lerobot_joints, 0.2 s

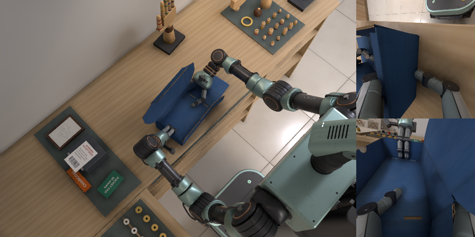R joints 39 2 42 66 -89 -21, 591 -43 21, -2 90 -43, 98 11 18, 58, tips 0 -36 145, 12 41 146, -12 39 147. L joints 18 5 89 40 -99 -75, 526 137 13, 9 -56 -82, -9 82 -57, 18, tips 0 7 139, 12 -29 146, -12 -28 146. Torso joints 682. Base. Camera 158 432 1402, 27 -26 -93, -71 -71 -1
{"right_j1.pos": 38.5, "right_j2.pos": 1.6, "right_j3.pos": 42.3, "right_j4.pos": 65.8, "right_j5.pos": -88.6, "right_j6.pos": -21.1, "right_grip.pos": 46, "right_thumb_x.pos": 0.0, "right_thumb_y.pos": -35.9, "right_thumb_z.pos": 144.7, "right_index_x.pos": 11.5, "right_index_y.pos": 40.7, "right_index_z.pos": 146.1, "right_middle_x.pos": -11.5, "right_middle_y.pos": 38.5, "right_middle_z.pos": 146.5, "left_j1.pos": 18.3, "left_j2.pos": 5.1, "left_j3.pos": 89.0, "left_j4.pos": 39.7, "left_j5.pos": -99.4, "left_j6.pos": -74.9, "left_grip.pos": 14, "left_thumb_x.pos": 0.0, "left_thumb_y.pos": 6.6, "left_thumb_z.pos": 139.4, "left_index_x.pos": 11.5, "left_index_y.pos": -29.3, "left_index_z.pos": 146.0, "left_middle_x.pos": -11.5, "left_middle_y.pos": -28.3, "left_middle_z.pos": 146.0, "t1.pos": 682.3, "forward.pos": 0.0, "left.pos": 0.0, "turn_left.pos": 0.0}

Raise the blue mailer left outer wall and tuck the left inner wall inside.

{"right_j1.pos": 38.6, "right_j2.pos": 1.6, "right_j3.pos": 39.6, "right_j4.pos": 65.8, "right_j5.pos": -87.2, "right_j6.pos": -23.7, "right_grip.pos": 48, "right_thumb_x.pos": 0.0, "right_thumb_y.pos": -40.1, "right_thumb_z.pos": 145.4, "right_index_x.pos": 11.5, "right_index_y.pos": 38.0, "right_index_z.pos": 146.2, "right_middle_x.pos": -11.5, "right_middle_y.pos": 38.4, "right_middle_z.pos": 146.5, "left_j1.pos": 18.1, "left_j2.pos": 5.2, "left_j3.pos": 85.6, "left_j4.pos": 39.3, "left_j5.pos": -97.6, "left_j6.pos": -76.5, "left_grip.pos": 15, "left_thumb_x.pos": 0.0, "left_thumb_y.pos": 14.1, "left_thumb_z.pos": 143.9, "left_index_x.pos": 11.5, "left_index_y.pos": -22.5, "left_index_z.pos": 145.1, "left_middle_x.pos": -11.5, "left_middle_y.pos": -22.0, "left_middle_z.pos": 145.7, "t1.pos": 680.3, "forward.pos": 0.0, "left.pos": 0.1, "turn_left.pos": 0.0}
